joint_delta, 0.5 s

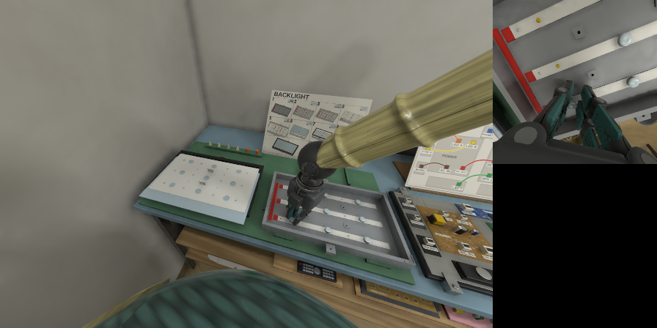R joints 149 7 45 133 -46 -37 103, 447 43 49, 0 1 -100, -41 -91 -1, 17. Torso joints 486. Base. Head 30 42. Camera 122 41 522, 64 37 -67, 50 -87 0

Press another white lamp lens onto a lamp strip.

R498490493501492510501491 B500500500
